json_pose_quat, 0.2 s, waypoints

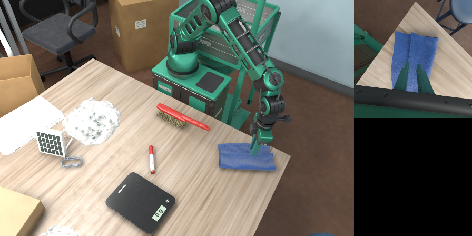R 563 493 56, 0 0 -100, 85 52 0, 22. Camera 1374 578 1046, -58 -34 -74, -55 84 5
{"arm": {"position": [0.563, 0.493, 0.056], "rotation": [0.002, -0.489, -0.872, 0.001], "gripper": 0.022}}

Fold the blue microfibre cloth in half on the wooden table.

{"arm": {"position": [0.562, 0.495, 0.022], "rotation": [0.002, -0.489, -0.872, -0.001]}}
